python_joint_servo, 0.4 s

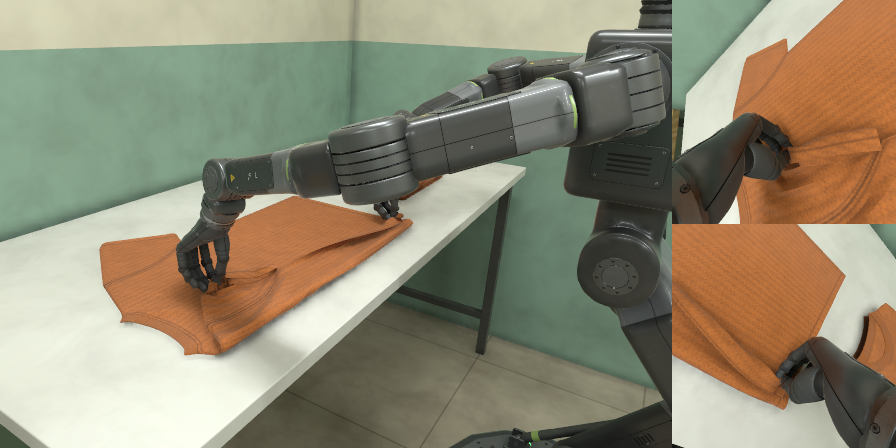R joints 83 28 -106 86 -108 64 -114, 483 -102 29, -42 0 -91, 91 0 -42, 0, tips 9 49 120, 20 55 125, 4 62 127, -12 52 122, -28 54 110. L joints 72 48 -88 61 77 -49 17, 588 395 25, -20 0 -98, -98 0 20, 0, tips 16 -49 120, 23 -60 125, 4 -57 124, -12 -53 122, -27 -56 109. Torso joints 322. Base. Camera -51 983 481, 50 -78 -37, -83 -55 3
right.servo_j([1.453, 0.482, -1.846, 1.509, -1.887, 1.123, -1.998])
right.gripper.move(0.000)
right.move_thumb(0.009, 0.049, 0.120)
right.move_index(0.020, 0.055, 0.125)
right.move_middle(0.004, 0.062, 0.127)
right.move_ring(-0.012, 0.052, 0.122)
right.move_little(-0.028, 0.054, 0.110)
left.servo_j([1.263, 0.840, -1.537, 1.058, 1.349, -0.852, 0.292])
left.gripper.move(0.000)
left.move_thumb(0.016, -0.049, 0.120)
left.move_index(0.023, -0.060, 0.125)
left.move_middle(0.004, -0.057, 0.124)
left.move_ring(-0.012, -0.053, 0.122)
left.move_little(-0.027, -0.056, 0.109)
torso.move(0.322)
base.move(0.000, 0.000, 0.000)

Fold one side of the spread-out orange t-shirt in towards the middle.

right.servo_j([1.458, 0.489, -1.861, 1.548, -1.975, 1.103, -1.930])
right.gripper.move(0.016)
right.move_thumb(0.017, 0.026, 0.125)
right.move_index(0.021, 0.064, 0.126)
right.move_middle(0.004, 0.063, 0.125)
right.move_ring(-0.012, 0.063, 0.122)
right.move_little(-0.028, 0.064, 0.109)
left.servo_j([1.261, 0.832, -1.532, 1.044, 1.347, -0.838, 0.287])
left.gripper.move(0.017)
left.move_thumb(0.015, -0.026, 0.125)
left.move_index(0.021, -0.064, 0.125)
left.move_middle(0.004, -0.064, 0.125)
left.move_ring(-0.012, -0.065, 0.122)
left.move_little(-0.027, -0.065, 0.109)
